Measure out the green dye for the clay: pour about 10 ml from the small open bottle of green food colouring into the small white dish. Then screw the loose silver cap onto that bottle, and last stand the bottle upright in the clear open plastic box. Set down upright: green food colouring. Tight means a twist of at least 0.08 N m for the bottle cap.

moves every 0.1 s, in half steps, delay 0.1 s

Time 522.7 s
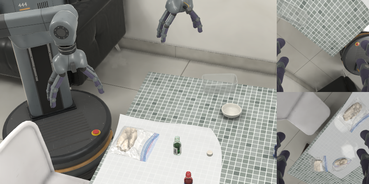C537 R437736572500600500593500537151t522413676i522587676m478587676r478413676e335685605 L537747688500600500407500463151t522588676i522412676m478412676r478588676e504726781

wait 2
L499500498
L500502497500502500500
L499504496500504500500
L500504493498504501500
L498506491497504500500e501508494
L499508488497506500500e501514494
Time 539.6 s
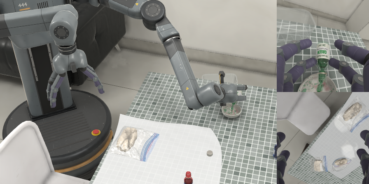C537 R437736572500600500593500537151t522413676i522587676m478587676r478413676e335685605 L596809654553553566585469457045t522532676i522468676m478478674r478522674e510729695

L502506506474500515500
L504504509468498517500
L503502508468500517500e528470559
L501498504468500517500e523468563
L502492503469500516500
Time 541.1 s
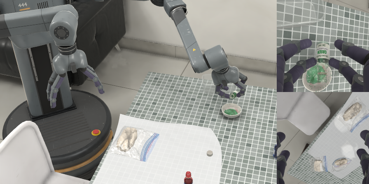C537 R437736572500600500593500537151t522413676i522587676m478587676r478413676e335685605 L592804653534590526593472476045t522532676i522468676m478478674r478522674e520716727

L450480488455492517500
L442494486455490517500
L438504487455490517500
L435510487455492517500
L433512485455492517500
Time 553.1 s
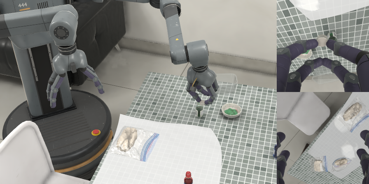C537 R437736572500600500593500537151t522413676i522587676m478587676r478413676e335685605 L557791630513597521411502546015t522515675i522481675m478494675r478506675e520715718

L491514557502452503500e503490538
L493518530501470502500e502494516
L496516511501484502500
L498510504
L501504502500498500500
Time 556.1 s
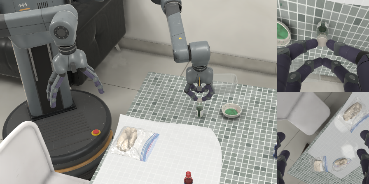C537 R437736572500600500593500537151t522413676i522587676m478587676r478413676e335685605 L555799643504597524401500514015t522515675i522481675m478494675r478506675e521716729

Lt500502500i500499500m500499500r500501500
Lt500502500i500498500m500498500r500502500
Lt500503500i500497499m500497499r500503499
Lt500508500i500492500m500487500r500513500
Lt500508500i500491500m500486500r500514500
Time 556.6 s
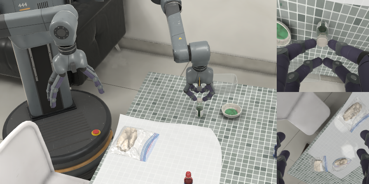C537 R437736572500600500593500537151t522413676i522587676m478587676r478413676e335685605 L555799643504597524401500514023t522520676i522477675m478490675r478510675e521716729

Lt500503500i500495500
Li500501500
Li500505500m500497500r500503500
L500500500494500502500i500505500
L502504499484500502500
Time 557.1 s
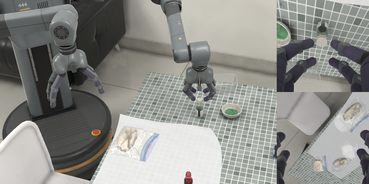C537 R437736572500600500593500537151t522413676i522587676m478587676r478413676e335685605 L555799643504597524401500514032t522524676i522473676m478476676r478523675e521716729

L503506500480500503500
L501506502478500504500
L501504502485500504500
L500500500494500502500
hold
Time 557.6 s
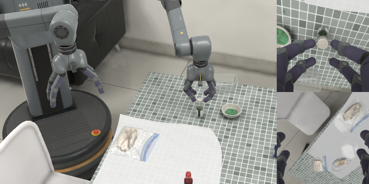C537 R437736572500600500593500537151t522413676i522587676m478587676r478413676e335685605 L555801642501600509401500514029t522524676i522476675m478476676r478524675e521715738

L500500500
Lt500499500m500501500
Lt500496500i500504500m500504500r500496500
hold
Lt500496500m500504500
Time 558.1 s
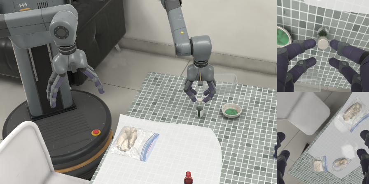C537 R437736572500600500593500537151t522413676i522587676m478587676r478413676e335685605 L555801642501600508401500514025t522522676i522477675m478478676r478522675e521715738

Lt500496500i500504500m500504500r500496500
Lt500501500i500499500m500504500
Lm500504500r500496500
Li500499500m500504500r500496500
Lm500504500
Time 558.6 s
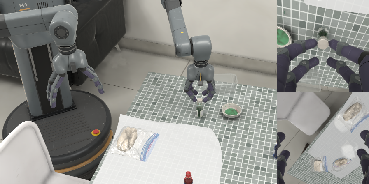C537 R437736572500600500593500537151t522413676i522587676m478587676r478413676e335685605 L555801642501600508401500514024t522521676i522478676m478483676r478517675e521715738

Lm500504500r500496500
Lm500504500r500496500
Lm500504500
Lm500504500r500496500
Lm500504500r500496500
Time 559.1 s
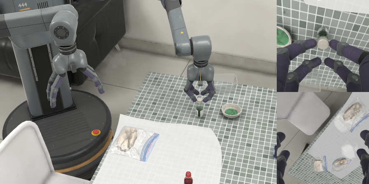C537 R437736572500600500593500537151t522413676i522587676m478587676r478413676e335685605 L555801642501600508401500514025t522522676i522478676m478489676r478512675e521715738

Lm500504500
Lm500504500r500496500
Lt500498500i500504499m500503499r500497499
Lt500485495i500521492m500520490r500480490
Lt500496500i500504500m500502500r500497500
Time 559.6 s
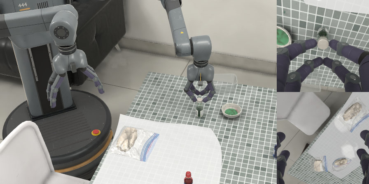C537 R437736572500600500593500537151t522413676i522587676m478587676r478413676e335685605 L555801642501600508401500514022t522521676i522479675m478492676r478509676e521715738

Lt500494498i500508497m500510496r500490496
Lt500483492i500525489m500526485r500474486
Lt500472485i500541477m500541472r500460473
Lt500470484i500542476m500542470r500459471
Lt500474487i500538480m500538475r500463476
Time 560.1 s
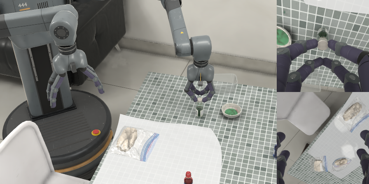C537 R437736572500600500593500537151t522413676i522587676m478587676r478413676e335685605 L555801642501600508401500514017t522517675i522481675m478494675r478507675e521715738

Lt500481491i500530486m500530482r500470482
Lt500487495i500522491m500522488r500478489
Lt500488495i500520492m500521489r500480490
L500498500500502500500
L502502499500514500500
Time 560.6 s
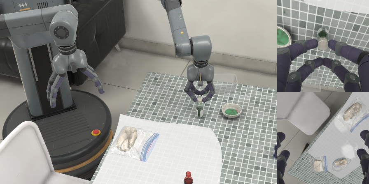C537 R437736572500600500593500537151t522413676i522587676m478587676r478413676e335685605 L555801642501600508401500514018t522518675i522481675m478494675r478507675e521715738

L504506499500532500500
L508508497500556500500
L511510494500578500500t500485494i500523491m500524488r500477488
L514510492500588500500t500482492i500527488m500528484r500472484
L513508490500592500500t500479490i500531485m500532480r500468481
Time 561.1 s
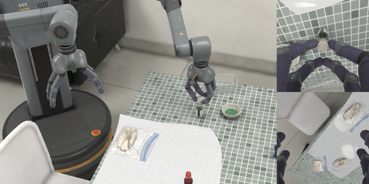C537 R437736572500600500593500537151t522413676i522587676m478587676r478413676e335685605 L557802641505600506420500560017t522518675i522482675m478494676r478507675e521715738

L509508488500592500500t500475488i500534482m500536476r500464477
L506506488500590500500t500473486i500538479m500540473r500461474e500496503
L505506486500590500500t500471485i500540477m500542470r500459471e500496500
L503506485500592500500e500498500
L499506486500592500500m500541471e500500500
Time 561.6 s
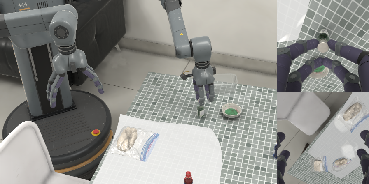C537 R437736572500600500593500537151t522413676i522587676m478587676r478413676e335685605 L560802637507600500495500600015t522517674i522483674m478495675r478507675e521715738

L496506485500590500500r500459472
L492506486500590500500
L490506487500592500500
L487506490499592498500
L486506491499590498500
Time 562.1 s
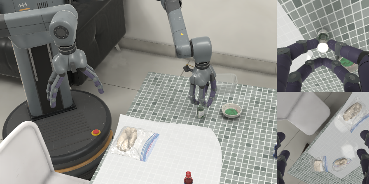C537 R437736572500600500593500537151t522413676i522587676m478587676r478413676e335685605 L558802633505600494574500567015t522517674i522483674m478494675r478507675e521715737

L485506494500590500500e500494503
L485506497500592500500
L484506499500592500500
L484506502501590502500
L485506504500576503500
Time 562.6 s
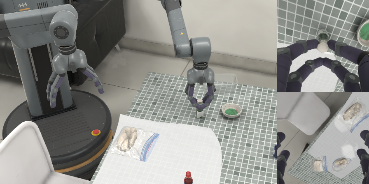C537 R437736572500600500593500537151t522413676i522587676m478587676r478413676e335685605 L554802631499600492599500487015t522517674i522483674m478494675r478507675e521715737

L489506506498558501500
L494506505500534500500
L497506502500512500500
hold
hold
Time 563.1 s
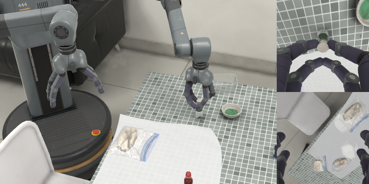C537 R437736572500600500593500537151t522413676i522587676m478587676r478413676e335685605 L552802632496600493588500452015t522517674i522483674m478494675r478507675e521715737

L500502503t500481491i500528487m500529483r500471483
L500500503t500495498i500507498m500507497r500493497
Lt500501500i500499500m500499500r500501500
Lt500502500i500498500m500498500r500502500
Lt500503500i500497500m500497500r500503500
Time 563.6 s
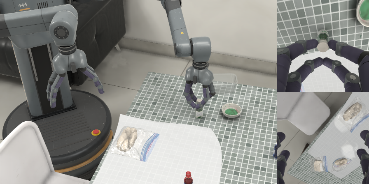C537 R437736572500600500593500537151t522413676i522587676m478587676r478413676e335685605 L552802632496600493588500452019t522519675i522480675m478492676r478509676e521715738

Lt500505500i500495500m500494500r500506500
Lt500509501i500492501m500484500r500515500
Lt500507501i500495501m500485500
Lt500501501i500501501m500490500r500509500
L499496496t500497500i500502500m500496500r500504500
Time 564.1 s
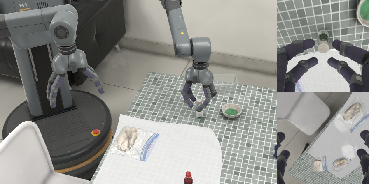C537 R437736572500600500593500537151t522413676i522587676m478587676r478413676e335685605 L552802632496600493588500452035t522528675i522473676m478478676r478522675e521715738

L496492488i500502500
L496494488500490500500m500499500
L502498493500472500500
L509498498500448500500
L513498498500428500500e500494503
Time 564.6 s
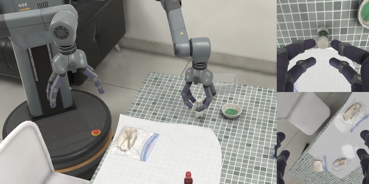C537 R437736572500600500593500537151t522413676i522587676m478587676r478413676e335685605 L552801630497600493594500466030t522525675i522476676m478476676r478524676e521715736

L514500499500418500500e500494500
L516500501500414500500e500498500
L514502505500414500500
L512500506500414500500
L512498509502414499500
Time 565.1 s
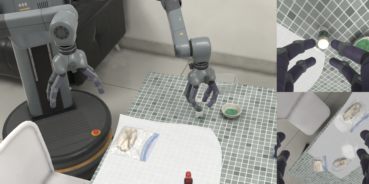C537 R437736572500600500593500537151t522413676i522587676m478587676r478413676e335685605 L556801630503600493590500544030t522525675i522476676m478476676r478524676e521715737

L510498510502414499500
L508500511500414500500
L507500512500414500500
L507500512500426500500
L502500509500444500500e502494496
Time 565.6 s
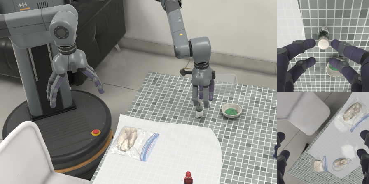C537 R437736572500600500593500537151t522413676i522587676m478587676r478413676e335685605 L559801634507600498528500596030t522525675i522476676m478476676r478524676e521715736

L499500506500466500500
hold
hold
hold
hold
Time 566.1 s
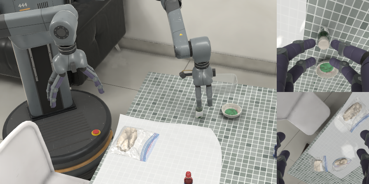C537 R437736572500600500593500537151t522413676i522587676m478587676r478413676e335685605 L559801635508600499508500600030t522525675i522476676m478476676r478524676e521715736

Lt500496500i500504500m500505500r500496500
hold
Li500504500
Lt500496500i500504500m500505500r500496500
Li500504500m500505500r500496500
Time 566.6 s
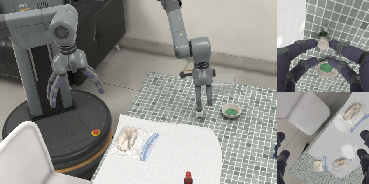C537 R437736572500600500593500537151t522413676i522587676m478587676r478413676e335685605 L559801635508600500508500600023t522521675i522479676m478480676r478521676e521715736

Lt500501500i500499500m500505500r500496500
Lm500505500r500496500
Lm500505500r500496500
Lm500505500r500496500
Lm500505500r500496500
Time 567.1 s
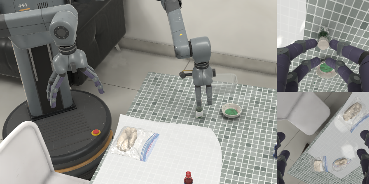C537 R437736572500600500593500537151t522413676i522587676m478587676r478413676e335685605 L559801635508600500508500600024t522522676i522479676m478487676r478515676e521715736

Lm500505500r500496500
Lm500505500r500496500
Lr500496500
Lr500496500
Lr500498500
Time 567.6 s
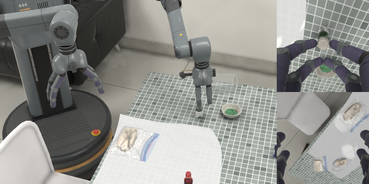C537 R437736572500600500593500537151t522413676i522587676m478587676r478413676e335685605 L559801635508600500508500600024t522522676i522479676m478493676r478510676e521715736

Lt500488495i500518493m500519490r500483491
Lt500497500i500504500m500502499r500496499
Lt500498500i500503499m500506498r500495498
L500498500t500487495i500520492m500522488r500478489
Lt500475488i500536481m500537476r500463477
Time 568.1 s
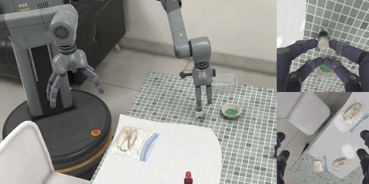C537 R437736572500600500593500537151t522413676i522587676m478587676r478413676e335685605 L559801635508600500508500600020t522520676i522481676m478494676r478509676e521715736

Lt500470485i500541476m500543470r500457471
Li500541476
Lt501471485i500540477m500542470
hold
hold
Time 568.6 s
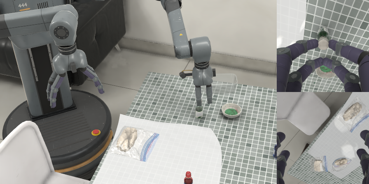C537 R437736572500600500593500537151t522413676i522587676m478587676r478413676e335685605 L559801635508600500508500600017t522519675i522483675m478495675r478507675e521715736

L500502497500518500500
L498504494500542500500
L494502489500566500500
L493504488500584500500
L490504487500590500500
